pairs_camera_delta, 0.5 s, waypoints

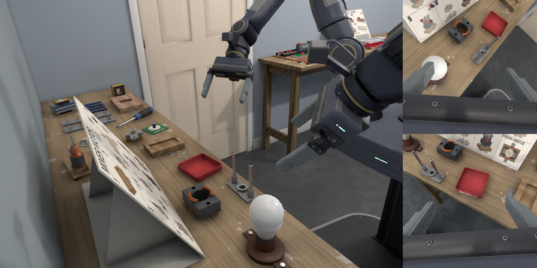R 64 -113 859, -32 91 -27, -89 -18 42, 110. L 157 11 500, -46 50 73, 41 -61 68, 110. Camera 449, -7 -90 -43

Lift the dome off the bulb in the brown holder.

R: position x=-27 y=+68 z=-101 rotation rx=+9.3 ry=-2.8 rz=-6.6 grip=-59 | L: position x=-13 y=+25 z=-15 rotation rx=-8.8 ry=-2.5 rz=-8.8
